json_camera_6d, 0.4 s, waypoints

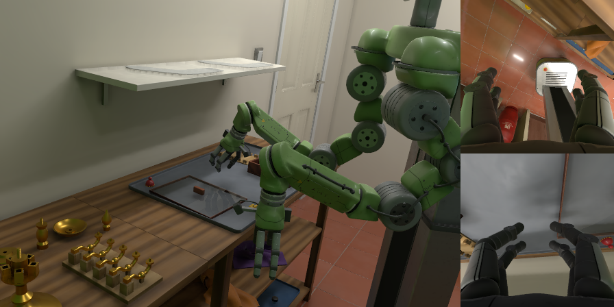R -33 42 1629, -39 74 55, -67 18 -72, 42, tips 18 -29 147, 18 29 147, -18 29 147, -18 -29 147. L 83 254 1046, -11 94 32, 4 -32 95, 126, tips 18 74 147, 18 -74 147, -18 -74 147, -18 74 147. Base. Camera 657, 11 -94 -33
{"right": {"position": [-0.033, 0.042, 1.629], "rotation": [0.629, 0.652, -0.424, -0.673, 0.182, -0.717], "gripper": 0.042, "thumb": [0.018, -0.029, 0.147], "index": [0.018, 0.029, 0.147], "middle": [-0.018, 0.029, 0.147], "ring": [-0.018, -0.029, 0.147]}, "left": {"position": [0.083, 0.254, 1.046], "rotation": [-0.993, -0.115, 0.006, 0.043, -0.322, 0.946], "gripper": 0.126, "thumb": [0.018, 0.074, 0.147], "index": [0.018, -0.074, 0.147], "middle": [-0.018, -0.074, 0.147], "ring": [-0.018, 0.074, 0.147]}, "base": [0.000, 0.000, 0.000]}

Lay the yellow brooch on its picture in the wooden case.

{"right": {"position": [-0.012, 0.084, 1.513], "rotation": [0.462, 0.670, -0.581, -0.831, 0.097, -0.548], "gripper": 0.042, "thumb": [0.018, -0.029, 0.147], "index": [0.018, 0.029, 0.147], "middle": [-0.018, 0.028, 0.147], "ring": [-0.018, -0.029, 0.147]}, "left": {"position": [0.083, 0.254, 1.046], "rotation": [-0.993, -0.115, 0.006, 0.043, -0.323, 0.945], "gripper": 0.126, "thumb": [0.018, 0.074, 0.147], "index": [0.018, -0.074, 0.147], "middle": [-0.018, -0.074, 0.147], "ring": [-0.018, 0.074, 0.147]}, "base": [0.000, 0.000, 0.000]}
